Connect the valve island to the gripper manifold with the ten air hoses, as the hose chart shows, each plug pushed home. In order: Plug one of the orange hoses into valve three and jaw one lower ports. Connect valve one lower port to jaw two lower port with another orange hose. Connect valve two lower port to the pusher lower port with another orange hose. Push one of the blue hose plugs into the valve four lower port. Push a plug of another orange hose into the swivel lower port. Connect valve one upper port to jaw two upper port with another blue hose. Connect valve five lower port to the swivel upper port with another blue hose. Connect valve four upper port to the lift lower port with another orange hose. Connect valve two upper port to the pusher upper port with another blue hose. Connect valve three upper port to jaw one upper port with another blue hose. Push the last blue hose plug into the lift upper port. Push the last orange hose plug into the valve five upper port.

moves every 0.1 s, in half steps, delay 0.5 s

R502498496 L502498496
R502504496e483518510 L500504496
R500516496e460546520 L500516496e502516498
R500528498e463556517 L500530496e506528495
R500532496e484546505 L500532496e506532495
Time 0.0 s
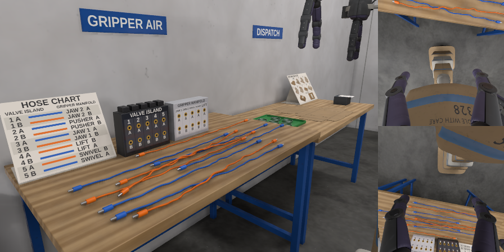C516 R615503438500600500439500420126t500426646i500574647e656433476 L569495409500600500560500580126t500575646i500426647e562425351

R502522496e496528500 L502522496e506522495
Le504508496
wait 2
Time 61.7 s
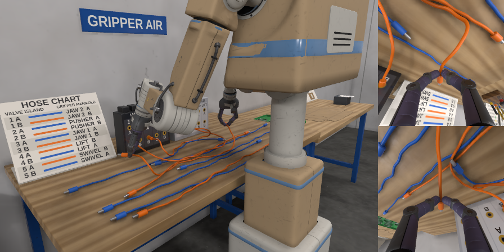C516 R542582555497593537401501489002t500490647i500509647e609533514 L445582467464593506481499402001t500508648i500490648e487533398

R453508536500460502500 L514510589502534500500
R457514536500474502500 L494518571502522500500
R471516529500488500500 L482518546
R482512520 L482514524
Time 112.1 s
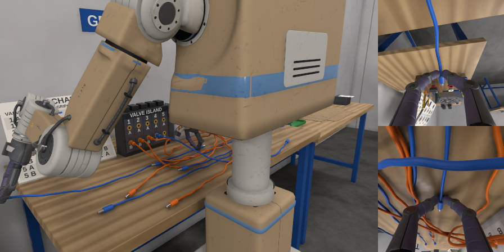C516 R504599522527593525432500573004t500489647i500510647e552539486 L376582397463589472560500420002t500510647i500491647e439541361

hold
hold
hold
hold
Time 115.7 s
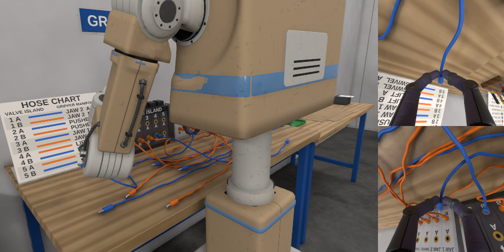C516 R500582521492590543402500480003t500490647i500509647e563546480 L416582441457590512472500404002t500510647i500491647e454548371

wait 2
B500496500
B500485500
B500470500
R509500505 B501457500
B501448500
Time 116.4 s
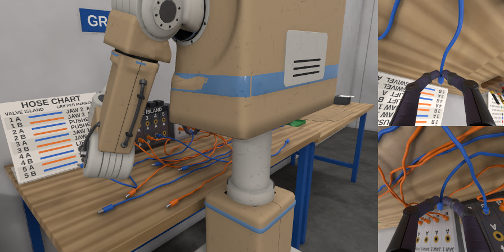C516 R500582521492590543402500480003t500490647i500509647e563546480 L416582441458590512472500404002t500510647i500491647e454548371

B501446500
B500450500
Li500511496 B500460500
B500473500
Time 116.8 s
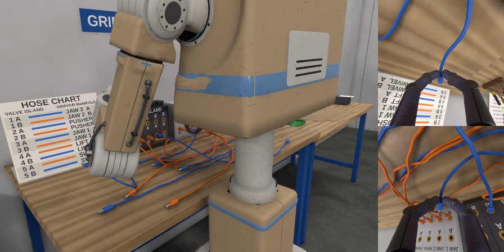C516 R504582525492590543402501480003t500490647i500509647e568546484 L420583445458590513472501404003t500510647i500491647e459548375

B500487500
hold
Li500511495
hold
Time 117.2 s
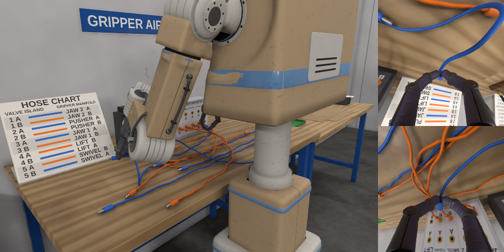C516 R521583541491590542402500480003t500490647i500509647e583546499 L437582461457590512472500404002t500509646i500491647e475548390

hold
hold
hold
hold
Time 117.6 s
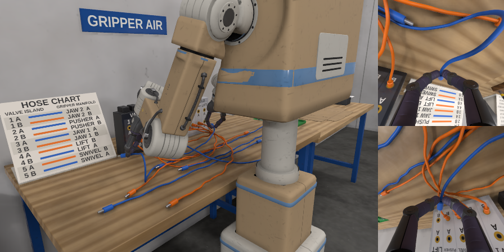C516 R526582546492590543402500480003t500490647i500509647e588546504 L442582465458590512472500404002t500509647i500491647e480548395

hold
hold
R502496500 L502496500
R502484500e507488507 L502484500e498486502
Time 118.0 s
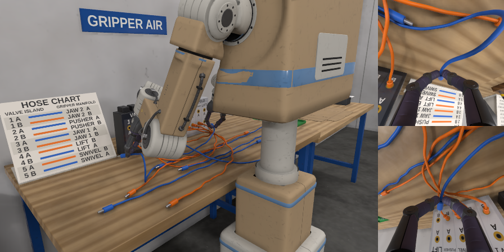C516 R526582546492590543402500480003t500490647i500509647e589546504 L442582465458590512472500404002t500509647i500491647e480548395

R502468498e515470513 L502468498e496468500
R502456498e517458514 L502456498e496456498
R502454498e513456511 L502454498e496456500
R504460500e511460511 L502460500e496458500
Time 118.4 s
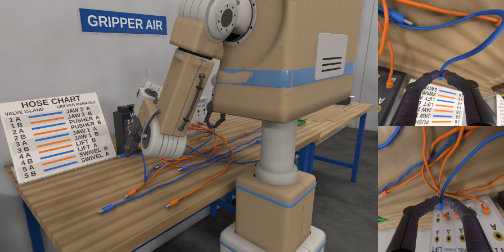C516 R526582546492590543402500480003t500490647i500509647e589546504 L442582465458590512472500404002t500509647i500491647e480548395

R502476500e509472509 L502474500e496472500
Re505490508
L502498498
R502496498
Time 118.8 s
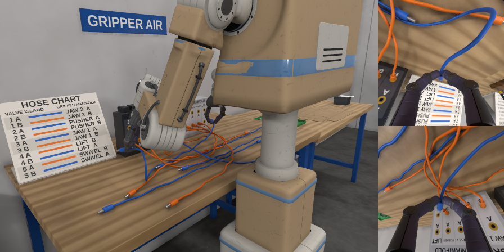C516 R526575546492590543402500480003t500490647i500509647e591541505 L442575465458590512472500404002t500509647i500491647e480543395

hold
hold
hold
R500496500 L502496502
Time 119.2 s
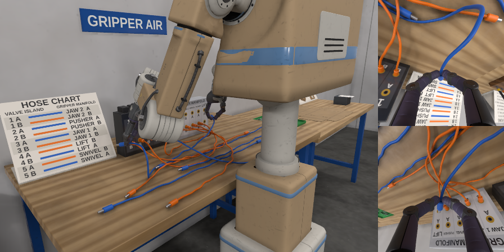C516 R526572546492590543402501480003t500490647i500509647e593535507 L442572465458590512472500404002t500509647i500491647e479537394

R488490501 L507492515
R474482502500496500500 L513488533500504500500
R464478503498480498500 L519482551498518498500i500510496
R463478507494464499500 L522480560498530496500
R465482507494456499500 L524478564497540494500
R470486507494456499500 L522480564497546492500
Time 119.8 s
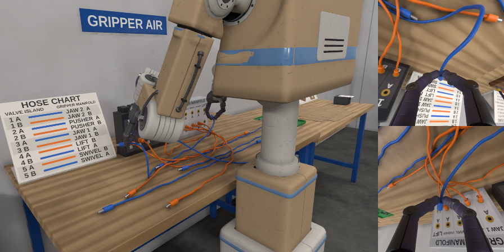C516 R526572546492590543402500480003t500490647i500509647e593535507 L442572465458590512472500404002t500509647i500491647e479537394

R469488511494456499500 L516484569495546492500
R465494515496458498500 L509490572495544494500
R464502523498468498500 L494500565498532496500
R466508527498480498500 L485510554500520498500
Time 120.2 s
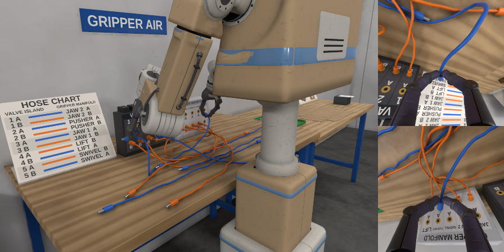C516 R518568547487591539406501467003t500490647i500509647e587534506 L445569476461591516461499408002t500509647i500491647e480536403

R474510522 L481512536
R485508515 L484508520502502500500
L491504507
R500498500
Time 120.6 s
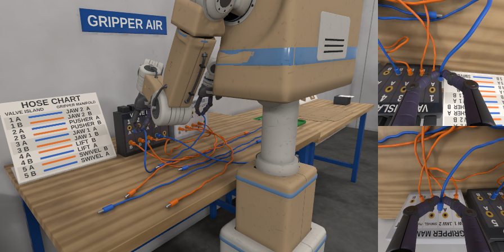C516 R511567549477593529421500438003t500490647i500509647e580531505 L449566491472593524433499426002t500509647i500491647e484532416

hold
hold
R502496500
hold
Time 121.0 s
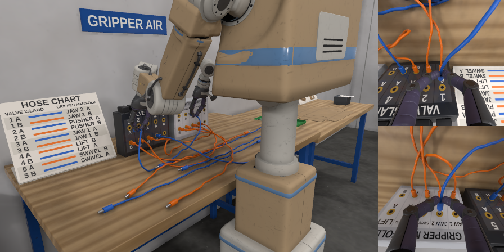C516 R505569554476594526427500432003t500490647i500509647e576527511 L445569500476594526426500432002t500509647i500491647e480527422

hold
hold
R494502503 L492484503
R487506509 L484474505
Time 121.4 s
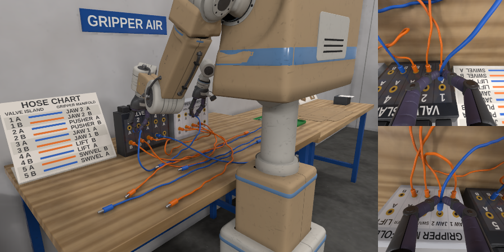C516 R504570555476593526427500432003t500490647i500509647e577526512 L445569500476593526426500432002t500509647i500491647e480527422

R487504513 L485480509
R491498511 L491492507502498502500
R495492509498498498500 L497502506511496511500
R497490506493494495500 L502510502518494516500
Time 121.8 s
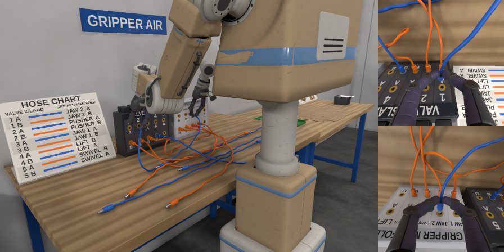C516 R504570555476593526427500432003t500490647i500509647e577526512 L445570500476593526426500432002t500509647i500491647e480527422

R498492502 L504508500515496513500i500511495
Li500510496
L500500500
hold
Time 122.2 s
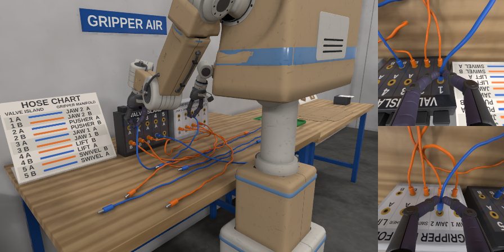C516 R502571558476593526427500432003t500490647i500509647e575523515 L442566502475593527427500432002t500509647i500491647e478524424

R500496502 L500498500
R498494504498500498500 L500500502505498506500
R497494506498498498500 L498506504509496509500
R495494507498498498500 L496508504511494511500
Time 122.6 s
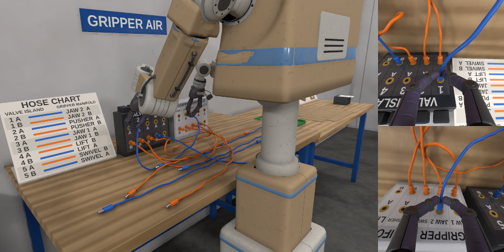C516 R501570558478595523428500430003t500490647i500509647e572521516 L442568503467588534429500430002t500509647i500491647e476527418

R491494509498498498500 L495504507509496507500
R489494509 L491500511
R491496509 L489498511
R489494511 L491494511
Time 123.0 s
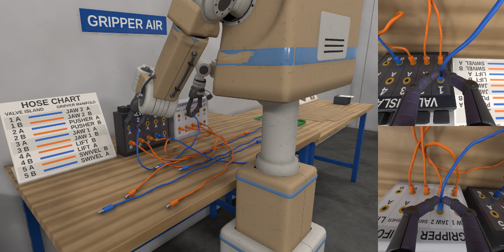C516 R501570559478595522429500430003t500490647i500509647e572520517 L442568503465587535429500430002t500509647i500491647e475527417

R489492513 L489494513
R487490513 L487494513
R485494513 L487496513
R485498513 L487498513
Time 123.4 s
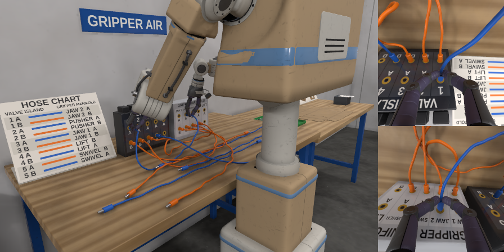C516 R500570560480596520430500429003t500490647i500509647e569516518 L441570504460583538431500428002t500510647i500491647e472527415

R493500509 L489498509
R496496502 L494500505
R500496500 L500498498
R504496498 L504496496
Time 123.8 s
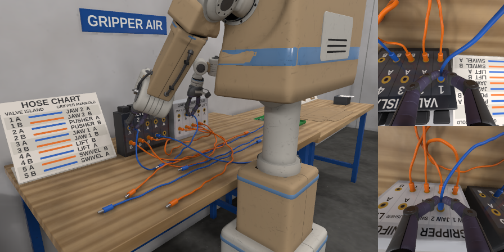C516 R500570561480596520430500429003t500490646i500510647e568514520 L441570505460584538431500428002t500510647i500491647e472526417

R506496495 L505496493
R507496493 L507496491
R507496493 L507496491
Lt500492496i500512495
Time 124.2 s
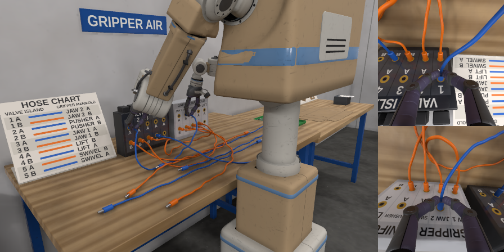C516 R499570561480596520430500429003t500490646i500510647e568514520 L440570505460584538431500428002t500510647i500491647e472526417

R505496493 Lt500491496i500513494
Lt500490496i500514494
Li500514493
R504494496t500503498i500494497 L504494498t500495497i500508496
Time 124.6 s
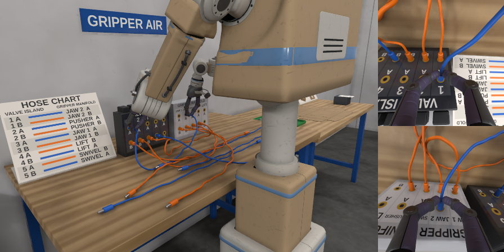C516 R499570561479596520430500429003t500490646i500510647e569516519 L440570505460583538431500428002t500510647i500491647e472527415

R504490498t500495499i500503499 L502490498500500500500t500504498i500497498
R507476491t500490500i500509500 L505476493t500510499i500490499
R516462482500502500500t500489501i500511500 L514462483500498500500t500511500i500489500
R537464466498512500500t500493500i500509500 L522464458500490496500t500508501
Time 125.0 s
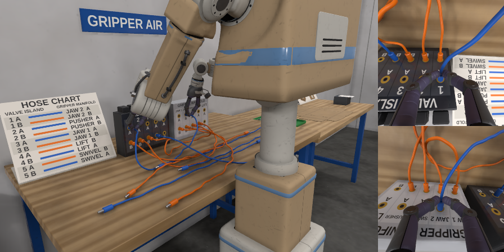C516 R499570561479596520429500429003t500490646i500510647e570517518 L440570505460583539431501428002t500510647i500491647e472527414

R560474456494526501500t500497500i500504500 L526474433499480492500
R581488458492540499500 L516490408499468488500i500499500
R595500465492550499500 L502504389498456482500
R592510474492554501500 L492516388498450480500
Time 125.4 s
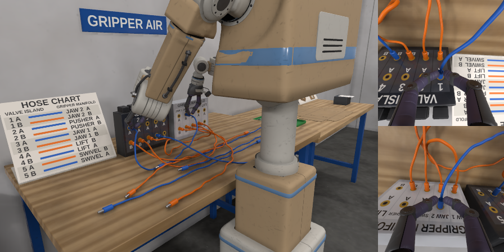C516 R500567560479596520429500429013t500484646i500514647e570517517 L441567504460583539431501428012t500515645i500487646e472528414

R586516478492556503500 L490524394498448480500
R579522481494556505500 L491528404498448480500
R573526483497556506500 L492530408498448480500
R571528483495554507500 L492530410498446480500
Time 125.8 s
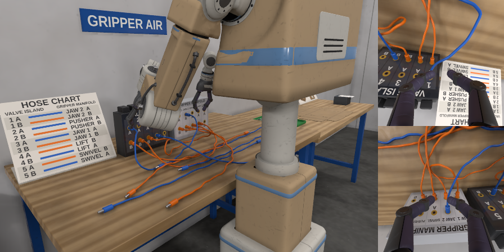C516 R514563552483596521416496446024t500479646i500520647e572526506 L445563488460586532445505417024t500521646i500480647e477533407

R569530484492552505500 L492528412498448480500
R569532484490554503500 L490530409498448478500
R569532484490554503500 L492530410498448480500
R573534483490554503500 L491532406498448480500
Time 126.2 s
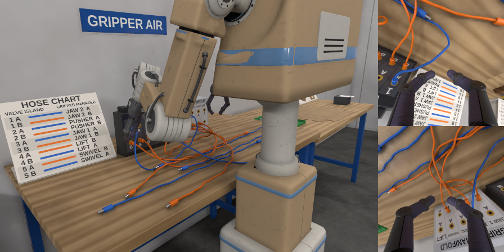C516 R532567548488597522402491484024t500479646i500520647e581535495 L443569466465592518480511403024t500521646i500480646e483538397

R575534481488554501500 L491532400498450480500
R579536481486554499500 L491534396498452480500
R583540480484550497500 L489536397496454482500
R581538483484542495500 L489532407497464486500
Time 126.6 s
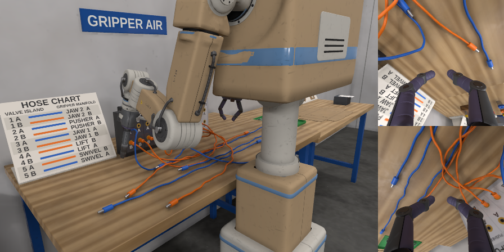C516 R546574544493598520404488524024t500479646i500520647e591540489 L441575447475597506520511403024t500521646i500480646e488541390

R573534483485532493500 L493526420497474492500
R557526487491520495500 L496520438498486496500
R541518490496508496500 L496512456
R524508494 L498506478
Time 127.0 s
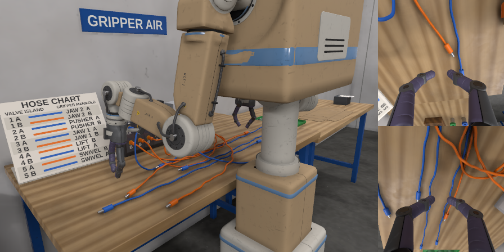C516 R562582541498599513421491561024t500479646i500520647e600542482 L439583426490599499554505416024t500521646i500480646e495542385

L501500492500500500500
L502498498
hold
hold
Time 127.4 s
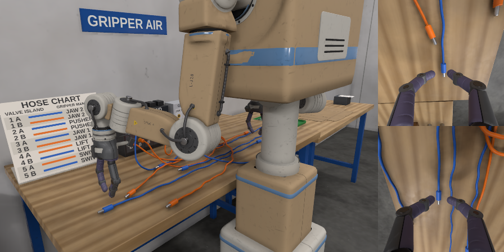C516 R576589537503600504435499576024t500479646i500520647e605543477 L437589410496600497567500426024t500521646i500480646e498542382

hold
hold
hold
hold
hold
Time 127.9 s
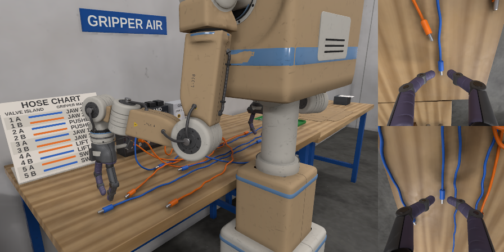C516 R578590537504600503435500576024t500479646i500520647e606543476 L437590409496600497567500426024t500521646i500480646e499543381

R494508497509498489500t500502499i500497499 L509506507489500511500t500498499i500503499
R485518493520498480500t500507498i500491497 L516516517480500522500t500493498i500509497
R487522489524496474500t500503499i500496499 L520520518476500526500t500497499i500503499
R491524491522496476500t500506498i500491497 L519522514478500526500t500494498i500508497
R493526495518496480500t500500501i500499500 L515526511482500522500t500500501i500500501
R495528494515498485500t500505499i500493498 L511528507487500515500t500495499i500507498
R500522496t500497502i500505503 L506524501495500507500t500501501i500499501
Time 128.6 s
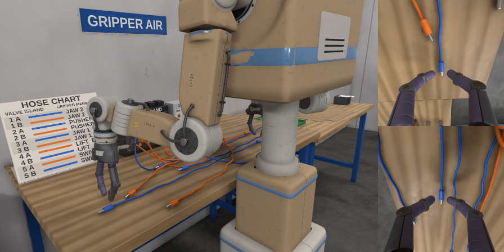C516 R577591537509599508434500575022t500480646i500519646e608543478 L438591410491599491567499426022t500520646i500482646e499542379

R502516498t500502501i500500502 L502516500t500498501i500501502
R504508498t500502501i500500502 L504506498502500500500t500498502
Ri500497501 Lt500497501i500501502
Rt500504500i500496500 Lt500496500i500504500
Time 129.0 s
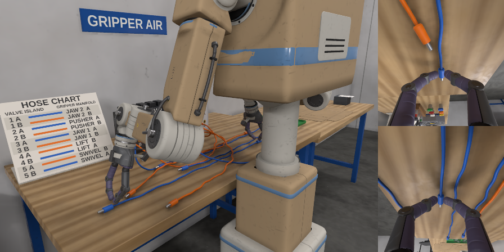C516 R575596536526594524432500574010t500485645i500512644e620541492 L440596412474593476568499426011t500515645i500487644e487538366

Rt500504500i500495500 Lt500495500i500505500
R500500500t500504500i500495500 L500498500t500495500i500505500
Rt500502499i500495498 Lt500494500i500506500
Rt500507497i500491496 Lt500497499i500503499
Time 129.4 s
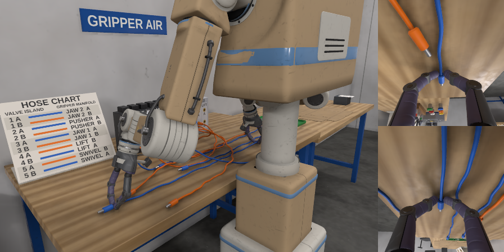C516 R575600535528593525432500574009t500487646i500512646e620540495 L441600412472593474568500426008t500512646i500488646e485537366

Ri500490496 Lt500491496i500511495
Li500512495
hold
hold
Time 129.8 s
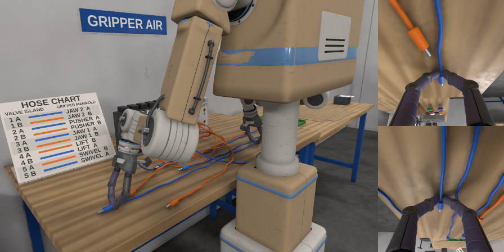C516 R575599535527593525432500574004t500489646i500510647e620540495 L441599412473593475568500426003t500510647i500490648e485537366

R502482500 L502482500
R500466500500496500500 L502464504500502500500
R492454505502480500500 L506450520500518502500
R487452509504462500500e497500494 L509446533498536504500
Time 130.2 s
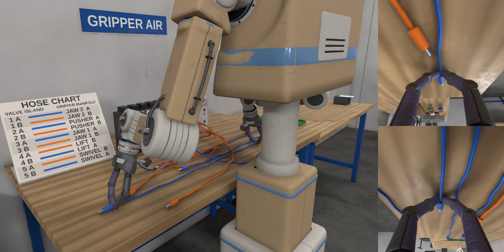C516 R575600535527593525432500574003t500489646i500509647e620540495 L441599412473593475568500426002t500509647i500490647e485537366

R483460512504450498500 L512454541498548504500
R481468512504446498500 L512466543498554502500
R483474512504446500500 L512474543500556502500
R483474514504444500500 L512474543500558504500
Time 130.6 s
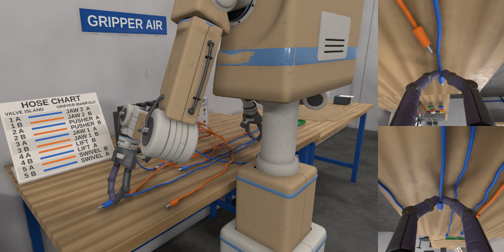C516 R574595536526593526430500572003t500489646i500509647e620541494 L441595413472593475566500425002t500509647i500491648e485537366

R481476514504444498500 L512476543500558504500
R479476514504444500500 L510476545498556504500
R477474516504446500500 L511476551498554504500
R474470520504448500500 L513470559500554504500
